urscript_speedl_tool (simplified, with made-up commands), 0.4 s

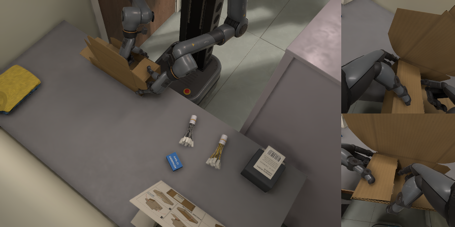R -140 1092 798, 43 89 -15, -73 25 -63, 67, tips 17 -9 122, 29 105 124, 6 44 75, -13 40 67. L -103 1082 700, -71 51 49, 32 -39 86, 75, tips 16 17 119, 29 -105 124, 6 -44 75, -13 -40 67. Base. Camera 1146, 1 89 45, 100 -1 0

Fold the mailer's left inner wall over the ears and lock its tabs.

right: speedl(in_tool([0.016, 0.004, -0.027, -0.61, 0.02, -0.27]), a=5)
right: rq_move(111)
right: set_thumb([0.001, 0.003, 0.000])
right: set_index([0.000, 0.000, 0.000])
right: set_middle([0.000, 0.000, 0.000])
right: set_ring([0.000, 0.000, 0.000])
left: speedl(in_tool([0.000, 0.000, 0.000, 0.00, 0.00, 0.00]), a=5)
left: rq_move(63)
left: set_thumb([0.000, 0.000, 0.000])
left: set_index([0.000, 0.000, 0.000])
left: set_middle([0.000, 0.000, 0.000])
left: set_ring([0.000, 0.000, 0.000])
set_base([0.000, 0.000, 0.000])
